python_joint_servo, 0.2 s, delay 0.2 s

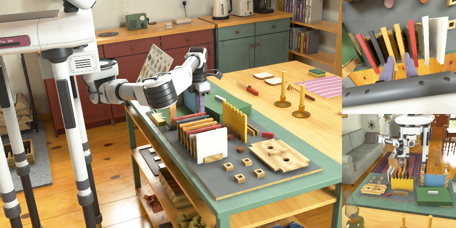R joints 66 100 -80 126 -76 92 53, 619 -9 193, 1 1 -100, 14 -99 -1, 24. Torso joints 646. Base. Camera 236 -1453 807, 16 91 -39, 98 -21 -7
arm.servo_j([1.156, 1.738, -1.393, 2.204, -1.330, 1.599, 0.932])
arm.gripper.move(0.024)
torso.move(0.646)
base.move(0.000, 0.000, 0.000)

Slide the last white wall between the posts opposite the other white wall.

arm.servo_j([1.358, 1.690, -1.429, 2.140, -1.392, 1.616, 0.659])
